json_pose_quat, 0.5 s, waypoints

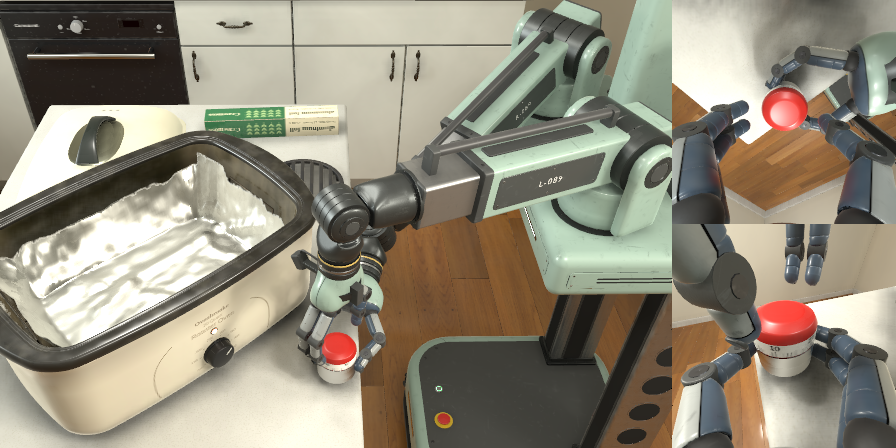R 492 377 35, 29 92 -28, 95 -30 1, 55, tips 0 -36 145, 12 36 146, -12 36 146. L 495 382 97, 2 0 -100, -68 -73 -1, 77, tips 0 48 145, 12 -46 147, -12 -46 146. Camera 511 1071 921, -2 -75 -66, -100 2 1
{"right": {"position": [0.492, 0.377, 0.035], "rotation": [0.353, -0.644, -0.474, -0.486], "gripper": 0.055, "thumb": [0.000, -0.036, 0.145], "index": [0.012, 0.036, 0.146], "middle": [-0.012, 0.036, 0.146]}, "left": {"position": [0.495, 0.382, 0.097], "rotation": [0.002, -0.931, 0.364, -0.009], "gripper": 0.077, "thumb": [0.000, 0.048, 0.145], "index": [0.012, -0.046, 0.147], "middle": [-0.012, -0.046, 0.146]}}

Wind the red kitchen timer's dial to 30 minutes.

{"right": {"gripper": 0.040, "thumb": [0.000, -0.003, 0.134], "index": [0.012, 0.010, 0.140], "middle": [-0.012, 0.010, 0.140]}, "left": {"position": [0.493, 0.382, 0.070], "rotation": [0.000, -0.932, 0.363, 0.000], "gripper": 0.053, "thumb": [0.000, 0.033, 0.144], "index": [0.012, -0.035, 0.147], "middle": [-0.012, -0.034, 0.146]}}
